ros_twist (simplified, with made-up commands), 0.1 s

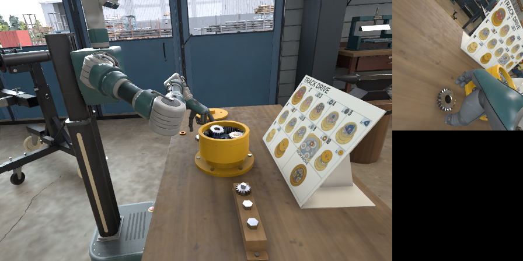R 428 -130 49, -5 -14 -99, 92 -39 1, 72, tips 15 3 125, 24 90 126, 6 90 126, -10 40 66, -21 39 60. Base. Camera 305 -1056 453, 10 91 -40, 99 -13 -6

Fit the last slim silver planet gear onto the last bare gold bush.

twist: {linear: {x: 0.000, y: 0.000, z: 0.000}, angular: {x: 0.00, y: 0.00, z: 0.00}}
gripper: {position: 0.072}
thumb: {thumb_x: 0.000, thumb_y: 0.000, thumb_z: 0.000}
index: {index_x: 0.000, index_y: 0.000, index_z: 0.000}
middle: {middle_x: 0.000, middle_y: 0.000, middle_z: 0.000}
ring: {ring_x: 0.000, ring_y: 0.000, ring_z: 0.000}
little: {little_x: 0.000, little_y: 0.000, little_z: 0.000}
cmd_vel: {linear: {x: 0.000, y: 0.000}, angular: {z: 0.00}}
